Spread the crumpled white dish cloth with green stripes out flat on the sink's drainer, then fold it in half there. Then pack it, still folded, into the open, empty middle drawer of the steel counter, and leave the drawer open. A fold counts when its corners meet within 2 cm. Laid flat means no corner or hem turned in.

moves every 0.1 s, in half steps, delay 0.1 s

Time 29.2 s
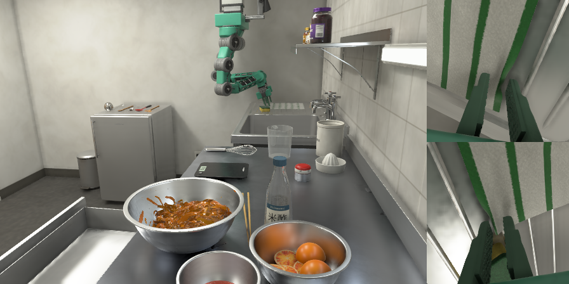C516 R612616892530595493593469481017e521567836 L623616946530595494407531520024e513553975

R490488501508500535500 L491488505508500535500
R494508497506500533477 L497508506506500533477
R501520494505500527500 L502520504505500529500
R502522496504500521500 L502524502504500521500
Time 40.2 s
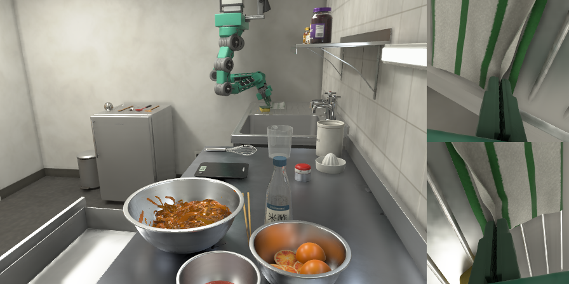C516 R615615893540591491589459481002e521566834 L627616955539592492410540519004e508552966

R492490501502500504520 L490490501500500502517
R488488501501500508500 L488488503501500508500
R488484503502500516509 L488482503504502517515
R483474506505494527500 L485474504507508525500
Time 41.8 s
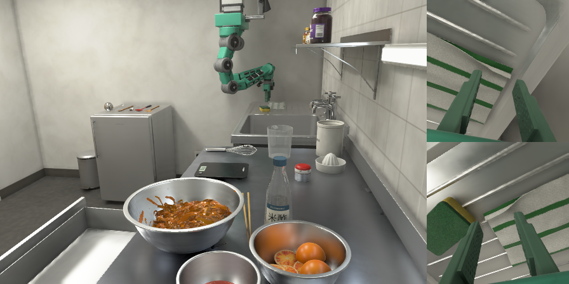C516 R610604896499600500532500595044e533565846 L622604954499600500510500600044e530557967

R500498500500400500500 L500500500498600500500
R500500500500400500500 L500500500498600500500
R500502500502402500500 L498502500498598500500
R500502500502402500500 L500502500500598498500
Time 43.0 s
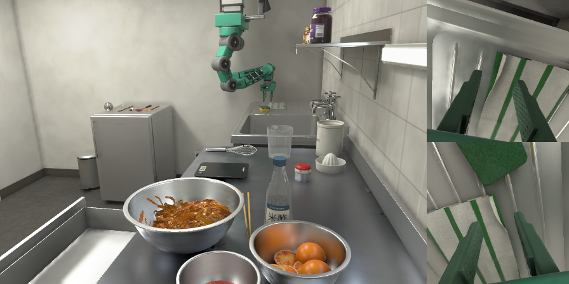C516 R609605895499600500402499521044e532561845 L622605954499600500598501480044e529553967

L500500500500500500500
hold
L502506500500500500490
L506514503502498502500
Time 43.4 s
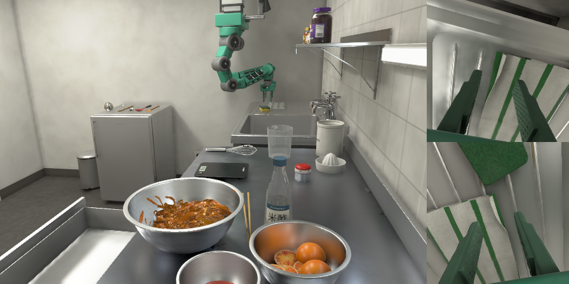C516 R610605896500600500402500521044e532561845 L622605954499600500598501479044e529553967

L511524505502498504476
L515530506501498506500
L515534506501498506470
L517534508501498506500
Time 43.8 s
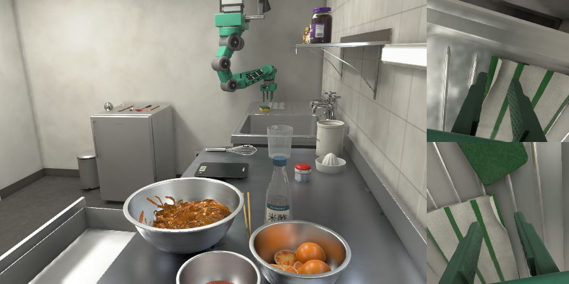C516 R610605896500600500402500521044e532561845 L624609955497600500598503480030e533555966

L515534508501498506480
L511530505
L504526500
L500524500
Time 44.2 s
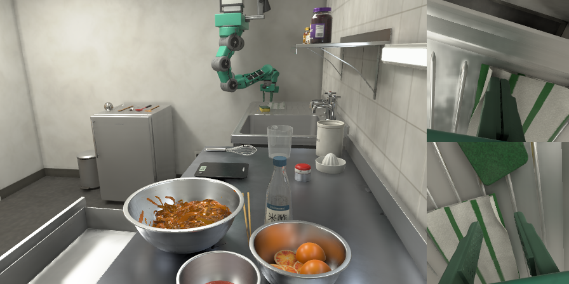C516 R610605896500600500402500521044e532561845 L627616956493600501598507481000e537557965

L500522500
L502516500
L500508500500500500510
L498506502500500500509
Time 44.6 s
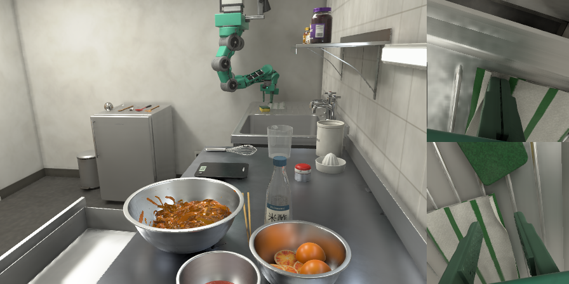C516 R610605896500600500402500521044e532561845 L627620956493600501598507482000e538557965

L494504501500500500522
L490500503
L486498502500500502532
L481498504
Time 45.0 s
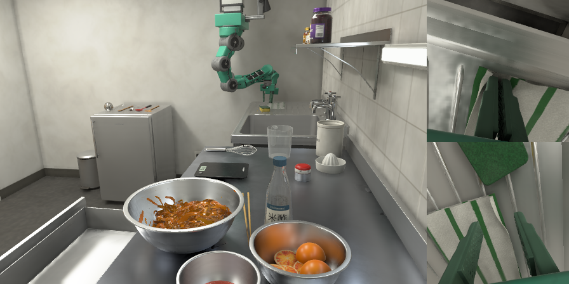C516 R610605896500600500402500521044e532561845 L626619956493600501598507481008e537557965

L483498504
L486498502
L488486499500500500509
L491464493500500496500
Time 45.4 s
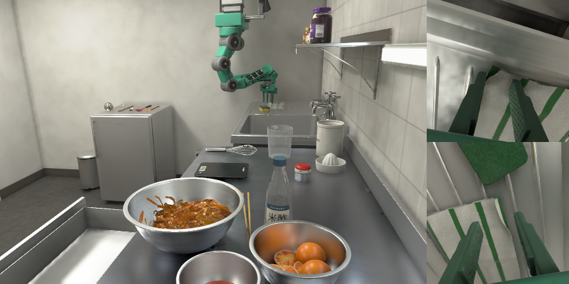C516 R610605896500600500402500521044e532561845 L624618957493600501598507482034e534556965

L494444487499500492503
L496434483497500490500
L496448485497500492500
L497472492
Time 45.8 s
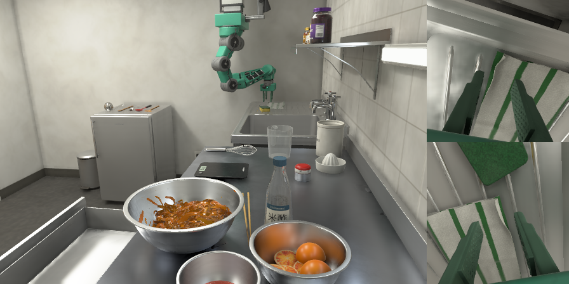C516 R610605896499600500402499521044e532561845 L623608955499600500598501482038e531554966

hold
hold
R502510502500500500496 L502510504500502500500
R502522504500500500493 L501520508
R502540504 L501538510500502500500
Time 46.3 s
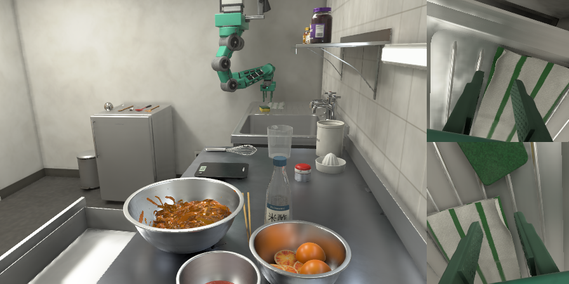C516 R610605896500600500402500521044e532561846 L623606954500600499598500481038e530553967

R502550504 L499548508500502500500
R502546502 L500546504
R502534502 L500534502
R500520500 L500518500
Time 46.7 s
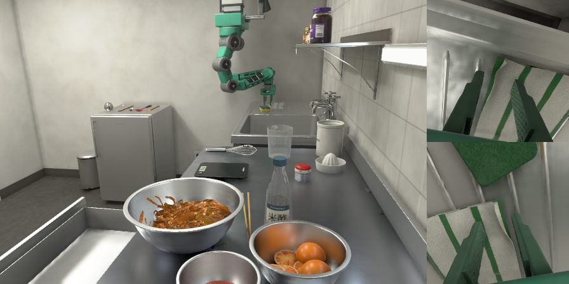C516 R610614897499600500402499521037e532563845 L622614956499600500598501480038e529555966

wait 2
L500500500
hold
R500502500 L500502500
R500506500 L500508500
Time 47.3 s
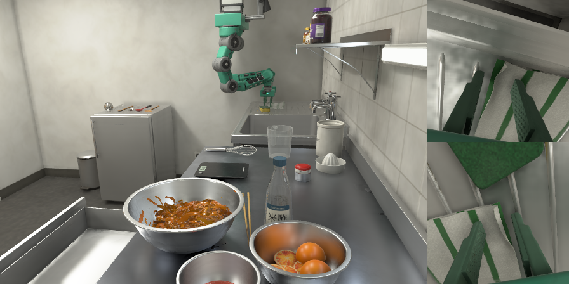C516 R610616897499600500402500521037e532563845 L622616956500600500598500480038e529555966

R500510500 L500512500
R500512500 L500512500
R500512500 L500512500
R500512500 L500512500
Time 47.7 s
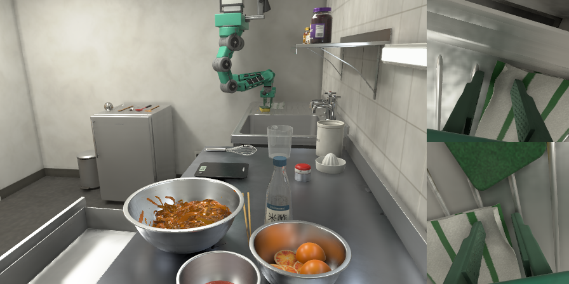C516 R610618897499600500402499521037e532563845 L622618956500600500598500480038e529555966

R498498500 L498500500
hold
L498500500
hold
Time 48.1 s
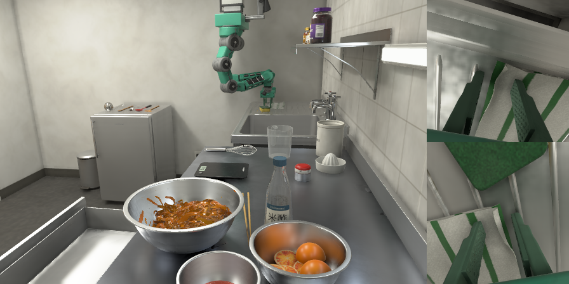C516 R610618897500600500402500521037e531563845 L623618956500600500598500480038e528555966

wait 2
R502504498500500500492 L500504500500500500492
R502506498500500500485 L500506500500500500484
R504506498 L502506500
R504508498500500500478 L506508499500500502478
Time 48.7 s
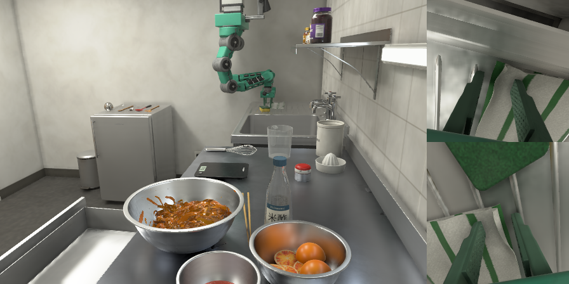C516 R610618897500600500402500521037e532563845 L623618956500600500598500480037e529555966

R506508497 L508508499
R508506497500500500490 L508506497500500500490
R508504497500500500491 L506504497500500500493
R508504499500500500493 L508504497500500500494
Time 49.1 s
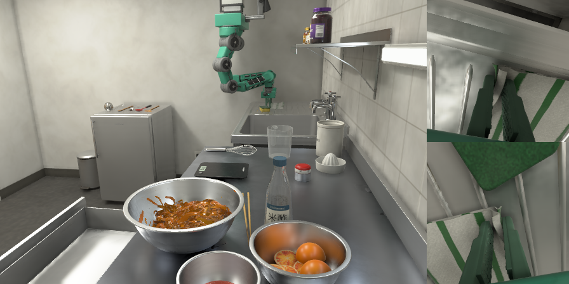C516 R612619896500600500402500521015e532563846 L624619955500600500598500480012e530556966

R508506497500500500493 L510504497
R508508497500500500492 L510504499
R508508497 L508506499
R506508497500498502493 L508506499
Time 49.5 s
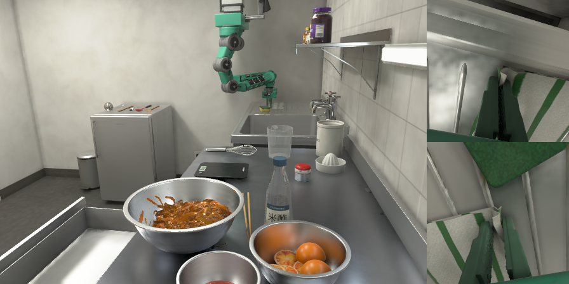C516 R614619896500600500402500522013e533563846 L626620955500600500598500480004e532557966

R504508498 L504506498
hold
hold
hold
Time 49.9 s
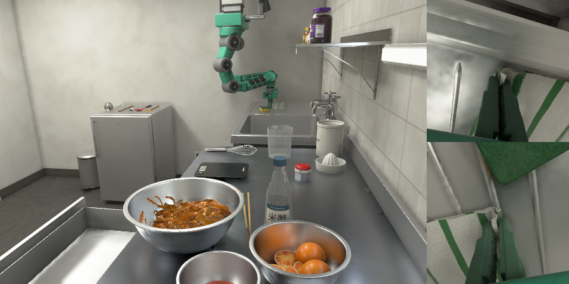C516 R615620896500600500402500521007e534563847 L627620955500600500598500480004e533557966

R502488496 L502488498
R507470495500500500500 L508470497
R513454495 L514454498
R512452497 L514452498
R508470499 L508468499
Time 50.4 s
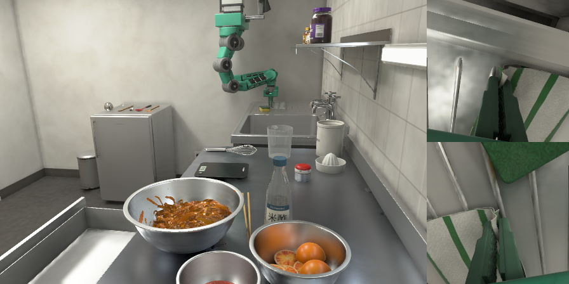C516 R616615895500600500402500521006e535563847 L629615954500600500598500480004e535557966

hold
R500498500
hold
hold
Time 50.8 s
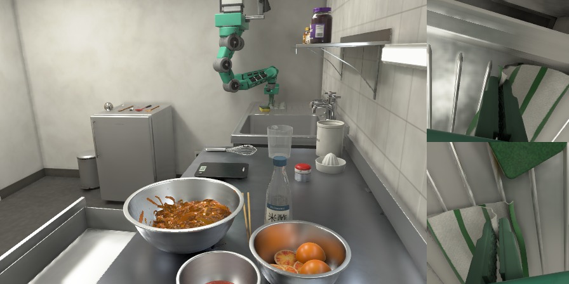C516 R617611895500600500402500521006e536562848 L630611954500600500598500480004e536556965

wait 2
R502498500 L502498500
R510486497498500496500 L510486497500502498500
R525468495497500494500 L525468495501502494500
R544442489495500489500 L545442491501500488500
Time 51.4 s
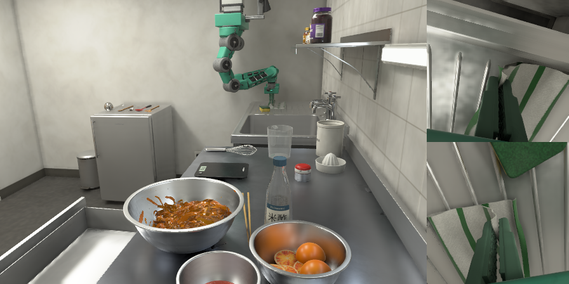C516 R618609895501600499402501521006e537562848 L631610954500600500598500479004e537556965

R560422487494500487500 L560422489502498484500
R568410484492500485500 L568410488502500484500
R570406484490500485500 L570406486502500484500
R570408474490500485500 L571408476502500482500
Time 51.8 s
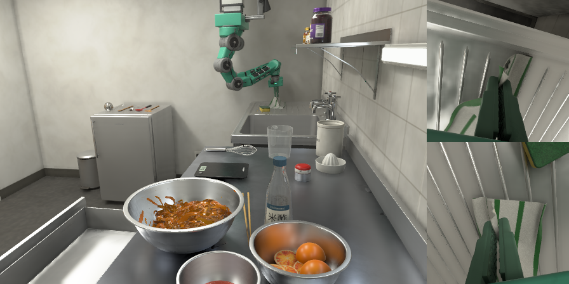C516 R629595892510599495403511520006e542560851 L642595952510599501597490479004e543556965

R567412464492500485500 L569414466502500482500
R565422445492500487500 L563422449502500484500
R564426435494500487500 L562426437502498486500
R563430425494498487500 L561430427500498486500
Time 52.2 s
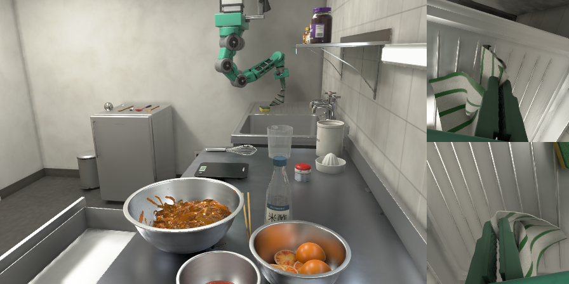C516 R642578884519598489404521519006e550555855 L655578944521598502596480479004e555555963

R562430425494498487500 L561432427500498484500
R562432425492498487500 L559432427502500484500
R559436431492500487500 L557434432502500486500
R547448441493500489500 L545448443501500490500
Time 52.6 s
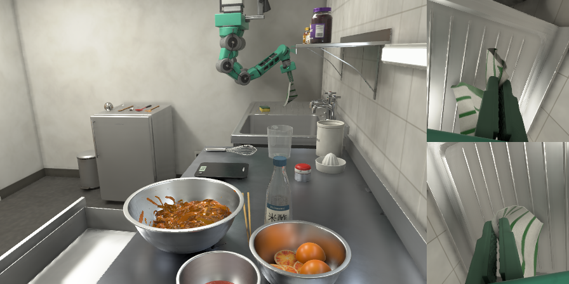C516 R654565870527595486406530517006e557551854 L667565930531595504593471480004e569552959

R533462458 L531464459499500492500
R517480478498500496500 L515482480
L507492493
hold
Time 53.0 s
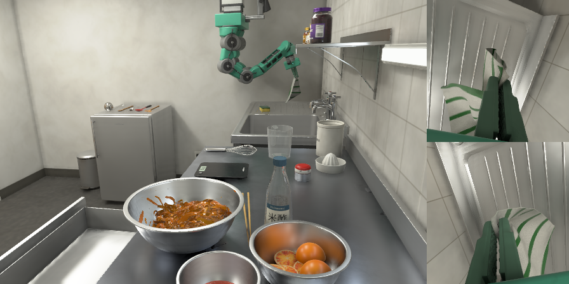C516 R660558862531594483407534516006e562548854 L672559923535594503592467480004e576549954

L500500500
hold
hold
hold
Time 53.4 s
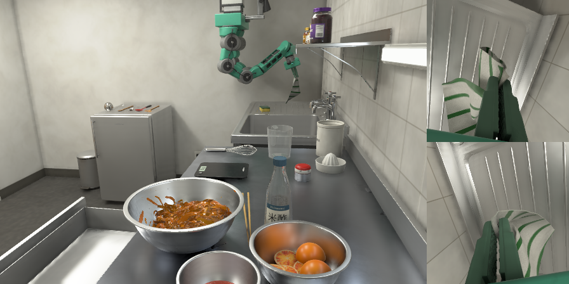C516 R660558862532593483407534517006e561548854 L672558923535594503592467480004e576549954

hold
hold
hold
hold
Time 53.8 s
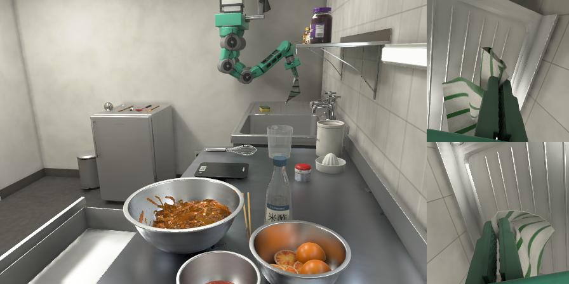C516 R660558862532593483408534517006e561548854 L672558923535594503592466480004e576549954

hold
hold
hold
hold
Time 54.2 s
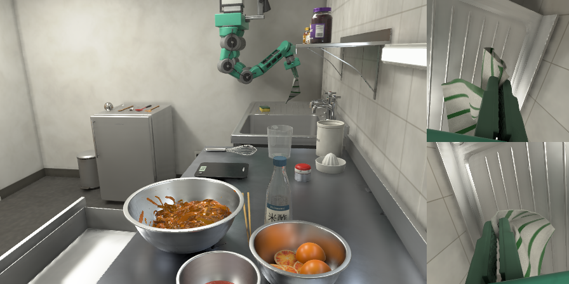C516 R660558862532593483408534517006e561548854 L672558923535594503592466480004e576549954

hold
hold
hold
hold
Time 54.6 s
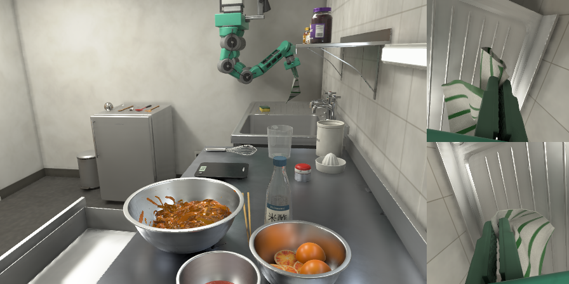C516 R660558862532593483408534517006e561548854 L672558923535594503592466480004e576549954

hold
hold
hold
hold
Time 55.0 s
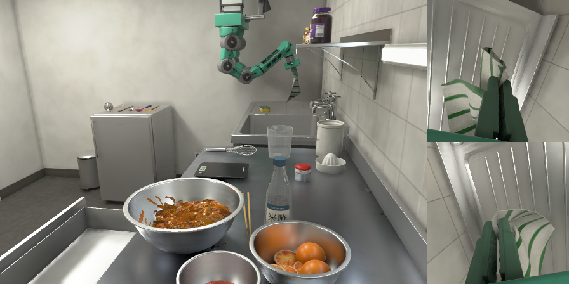C516 R660558862532593483408534517006e561548854 L672558923535594503592466480004e576549954

hold
R502500496500492500500 L490500499500492500500
R507500493500486500500 L476500495500486500500
R512502487502474500500 L457502491498476500500
R514504486502466500500 L445504487498468500500
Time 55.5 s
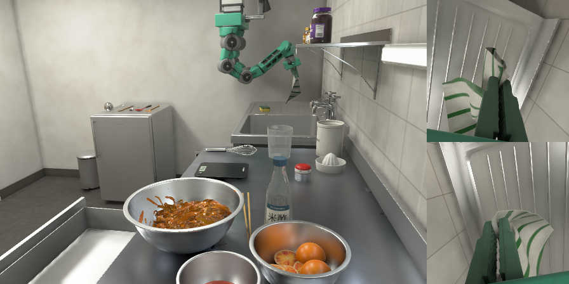C516 R661558861532593485407534511006e561548853 L669558923535594505593466486004e575549954

R516504486502462500500 L435504484498462500500
R518502486502460500500 L434504482498460500500
R519502490504460500500 L434504480498460500500
R521504494504460498500e505500493 L438506480498460500500e471484509
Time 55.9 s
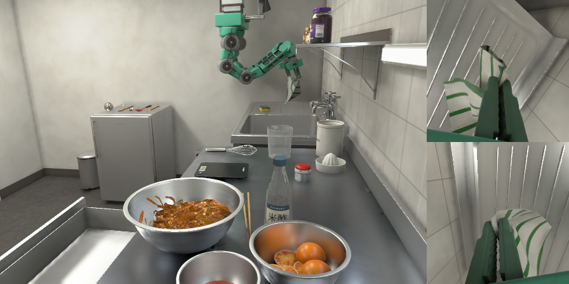C516 R664559859534594495407534487006e562549851 L657559920533594512593466510004e569549955

R528512505502464500500e519502494 L453512488498464502500e477482509
R536520516502468500500e524500499 L472520499500468502500
R547528530502474500500 L495528511500474502500
R554534537500478498500 L510532519500478500500
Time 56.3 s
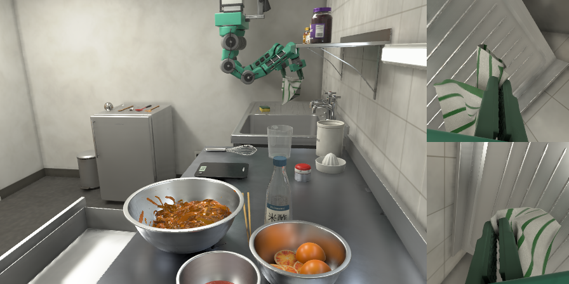C516 R670562860534594505412534466006e565548850 L649562918529594519589466532004e564547957

R557538541500484498500 L523538527500484500500
R557540541500488500500 L533540530500488500500
R558542537500492500500 L541544531500492500500
R556544537500494498500 L545544530500494500500
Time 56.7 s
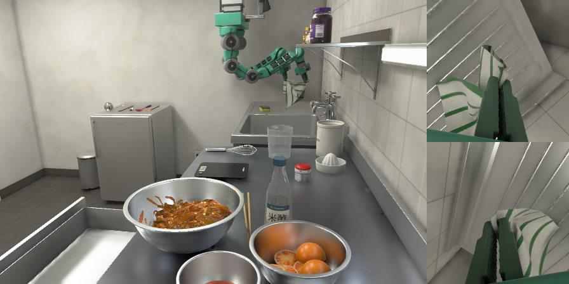C516 R681569868533594509416533457006e572547851 L653569923527594522585466541004e565550957

R554546535500496498500 L547548530
R554548533 L549548530500498500500
R553550531 L549552528
R549552528 L547552526
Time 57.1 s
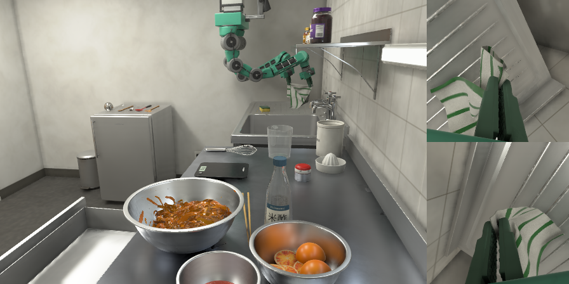C516 R691578874533594510417534455006e580545854 L663578929526594522584467543004e568554956

R538544521 L538544521
R526530515 L526530515
R513516508 L513514508
L504506502
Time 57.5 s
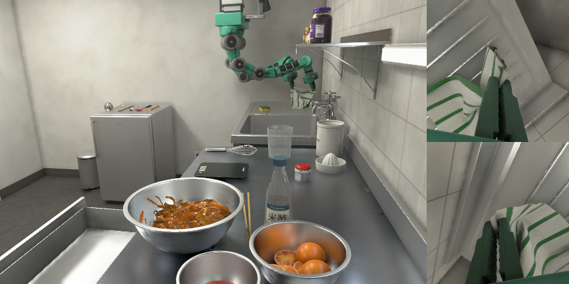C516 R698586878533594510417534455006e585543856 L669586933526594522584467543004e571556956

hold
hold
hold
hold
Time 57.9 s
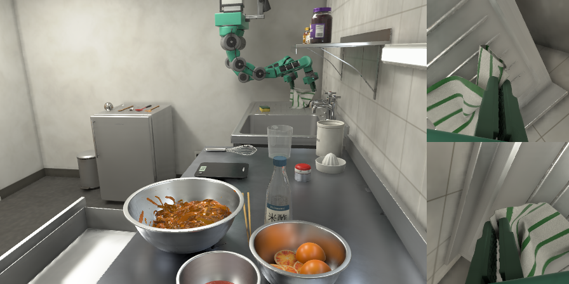C516 R698586878533594510417534455006e585543856 L670587933526594522584466543004e571556956

hold
hold
hold
hold
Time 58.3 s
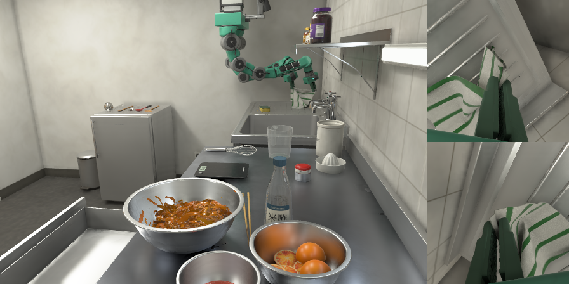C516 R698586878534594510417534455006e585543856 L670587933526594522584466543004e571556956

hold
hold
hold
hold
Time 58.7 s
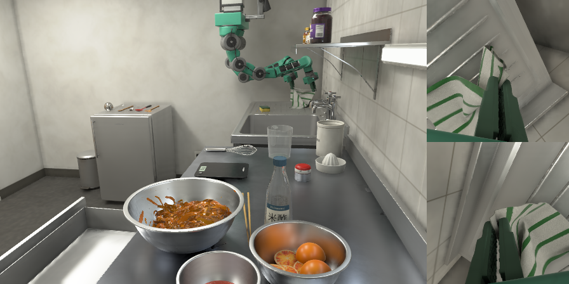C516 R698586878534594510417534455006e585543856 L670587933526594522584466543004e571556956

hold
R490504501502506500500 L503506504498506500500
R478510501502512502500 L505512511496514500500
R457518505503524504500 L508524521496524500500
R442524509503532504500 L509534527494532501500
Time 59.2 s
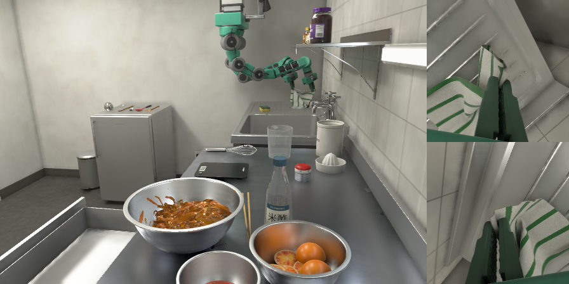C516 R696587878533594509415534460006e584544856 L670588934528594519586467538004e570557957

R432530510503536504500 L507540529496536502500
R428532511501536506500 L503544529496536503500
R428532513499534506500 L501546526498536504500
R430534516499534506500 L499550526498534504500
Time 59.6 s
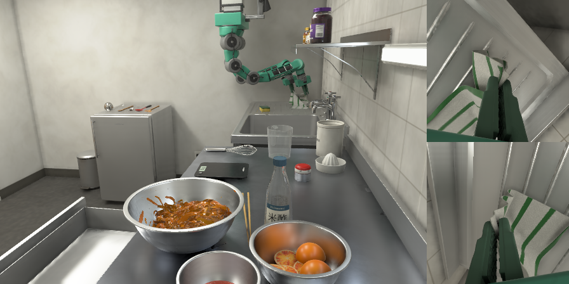C516 R683593880532595503407532482006e574550856 L671596939529595510594470518004e566559960

R433540518499530506500 L493550523500530504500
R440544517499526506500 L490550519500526504500
R444546517499522506500 L490546515500522504500
R450544516499518506500 L488544513500518504500
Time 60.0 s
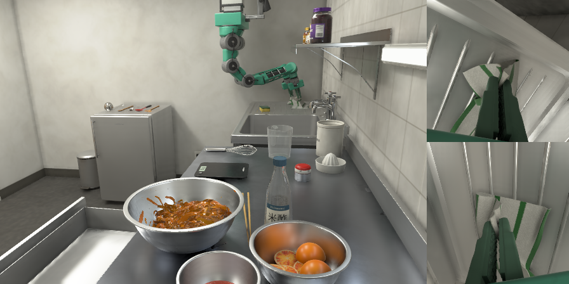C516 R670600884528596496404528500006e565555857 L670606943528596503596472499004e562560962

R460536511500514504500 L491536509500514504500
R473526509500510502500 L493526505500510502500
R485514504 L498510504500506500500
L498504502
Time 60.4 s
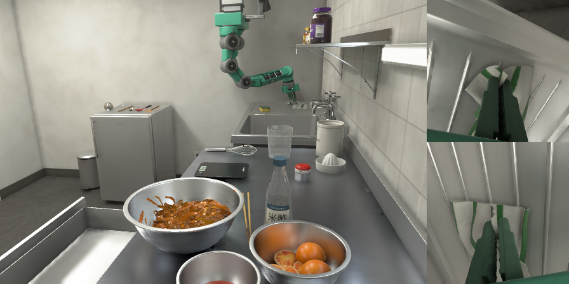C516 R663607886526596494404526509006e559557856 L669612945526597501596474491004e560561962

hold
hold
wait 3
R497508506502502500500 L502502504500502500500
R497518512502504500500 L503504506
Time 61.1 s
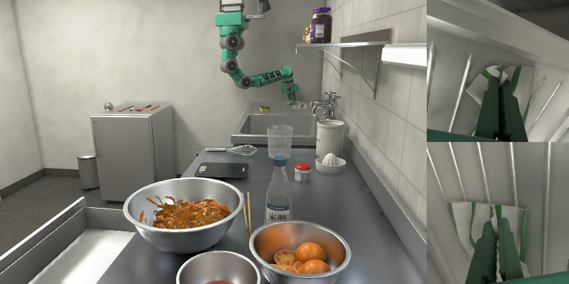C516 R663607886526596494404526509006e559558856 L669612945526597501596474490004e560561962

R494526517502504500500 L503506508498504500500
R494528519502504500500 L503506508496506502500
R494528519504504498500 L503506508496506502500
R496528516504504498500 L503506508498506500500
